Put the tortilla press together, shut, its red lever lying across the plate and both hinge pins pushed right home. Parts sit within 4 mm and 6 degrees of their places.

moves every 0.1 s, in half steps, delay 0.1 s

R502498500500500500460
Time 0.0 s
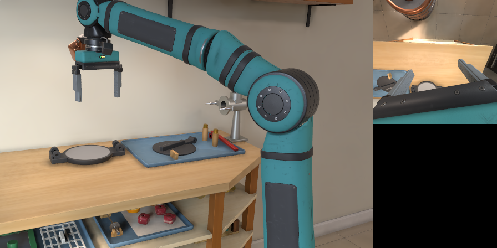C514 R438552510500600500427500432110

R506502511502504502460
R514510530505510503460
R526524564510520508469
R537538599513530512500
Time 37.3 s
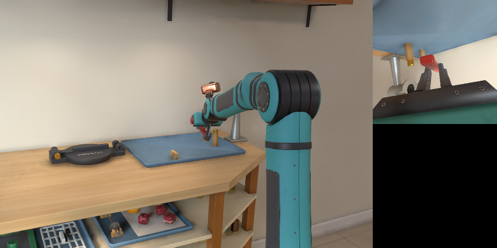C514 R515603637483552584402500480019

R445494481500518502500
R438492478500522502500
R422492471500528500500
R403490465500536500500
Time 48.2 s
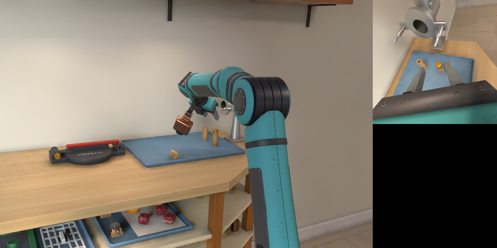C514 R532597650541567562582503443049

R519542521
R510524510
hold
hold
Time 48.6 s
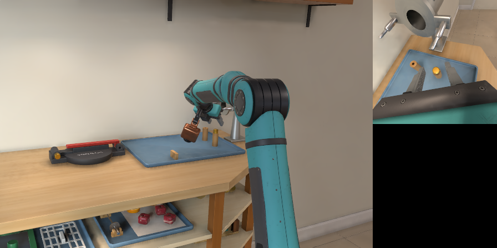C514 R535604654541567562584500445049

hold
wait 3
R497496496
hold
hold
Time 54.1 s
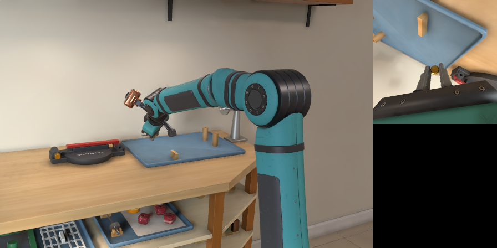C514 R468608605486572568443550435021

R401532427470544574500
R410538441472538563500
R429548474478526543500
R450554504
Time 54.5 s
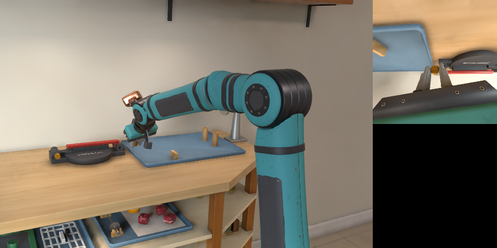C514 R450614593471573562414508450021

R468552521494506509500
R480544523
R491524514
hold
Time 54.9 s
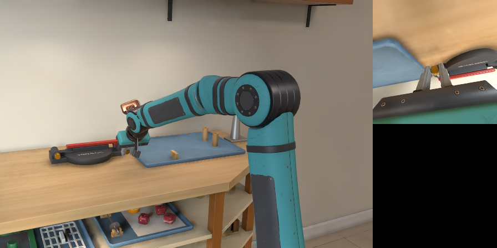C514 R445622595469574560411500454021

hold
hold
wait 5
R498498502
R497500507
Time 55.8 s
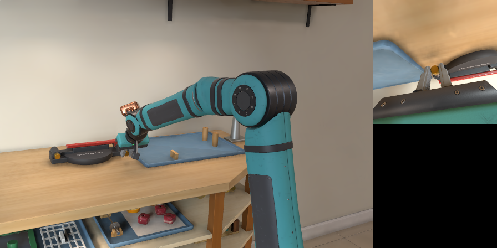C514 R444623596469574560411500454021

R496500511
R497498513
R495496513
R495496513
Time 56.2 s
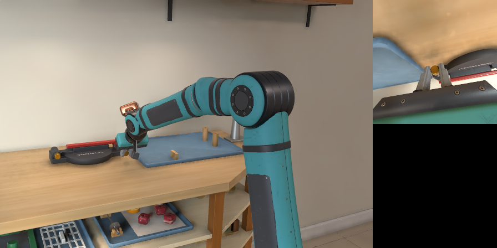C514 R444623598469574560411500454021

R494498511
R492498512
R492498512
R493496514
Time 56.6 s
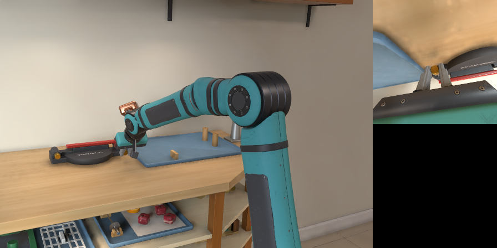C514 R442624600469574560411500454021

R495496513
R495496513
R494496511
R494498511
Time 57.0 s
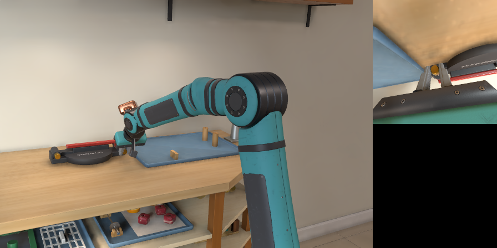C514 R441624603469574560411500454021

R494498511
R494498511
R493496514
R493496514
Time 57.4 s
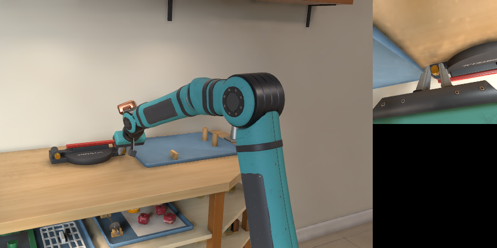C514 R440624604469574560411500454021

R493496514
R494496511
R494496511
R494496511
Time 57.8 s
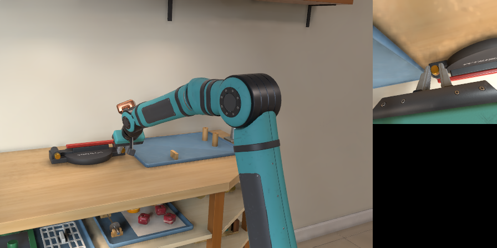C514 R439624607469574560411500454021

R492496512
R493496514
R492496512
R494496511
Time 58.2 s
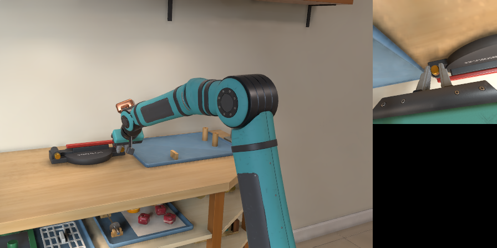C514 R438624609469574560411500454021

R494496511
R494496511
R495496507500500502500
hold
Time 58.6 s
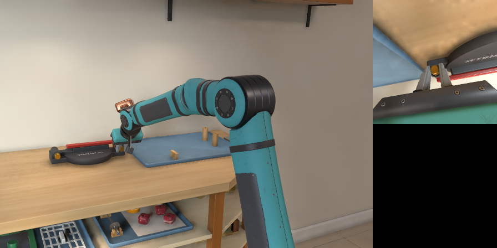C514 R437624611469574560411500454021

hold
hold
R500498498500500500500
hold
hold
hold
R502496498
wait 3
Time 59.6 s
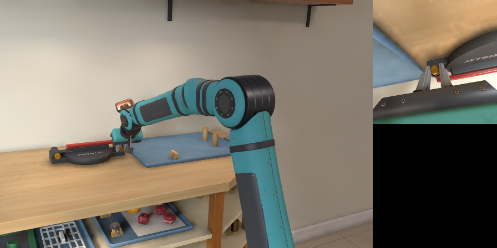C514 R437624611469574559411500454021

hold
R500498498500500500529
hold
hold
hold
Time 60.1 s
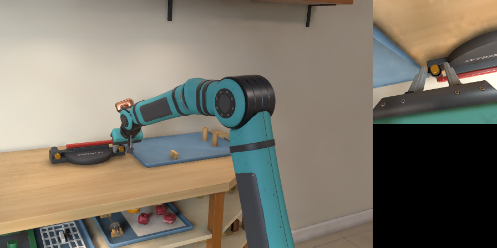C514 R437624611469574559411500454050

R505490493
R510474481
R521450463500500502500
R532422440
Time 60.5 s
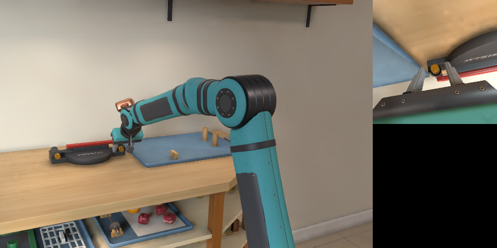C514 R438621609469574559411499454050

R541404424
R544396417
R542402420
R536414429
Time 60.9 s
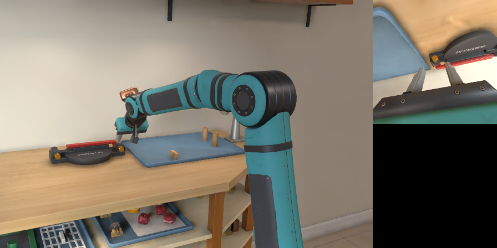C514 R444606597468574560411499454050

R529430443
R522446457
R514464470
R509478484
